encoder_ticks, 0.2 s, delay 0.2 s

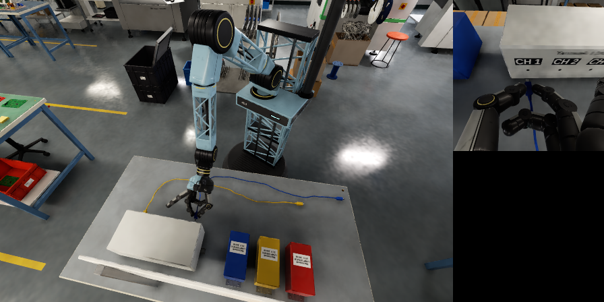R joints 4 47 9 121 -22 -35 89, 788 118 865, 69 31 -65, 41 -91 0, 9, tips 0 -16 174, 30 126 156, 0 17 179, -30 -25 119. Torso joints 530. Base. Camera 946 438 1712, -48 -40 -78, -62 78 -2
2094,2577,2145,3421,1795,1653,3062,9,0,-16,174,30,126,156,0,17,179,-30,-25,119,530,0,0,2048

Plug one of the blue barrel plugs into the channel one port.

2093,2581,2146,3417,1795,1654,3062,0,0,-10,172,30,126,156,0,8,176,-30,-25,119,530,0,0,2048
